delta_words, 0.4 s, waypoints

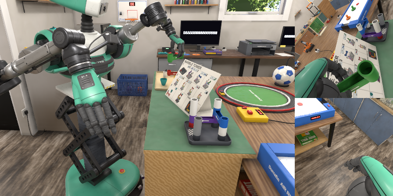R -115 265 505, 15 94 31, 37 24 -90, 96, tips 15 -12 123, 21 106 124, 4 106 125, -13 107 122, -28 104 102. L 192 264 1370, 0 100 0, -73 0 68, 21, tips 15 -30 124, 24 -65 125, 7 -66 125, -10 -43 56, -22 -42 51. Base. Camera 1338, 0 38 92, 100 0 0

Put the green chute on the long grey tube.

R left 1 tipaway 0 L right 29 down 26 near 148 cw 14 tipleft 1 close 14t504472489i497517494m499514494r500500500l500500500 B500500500
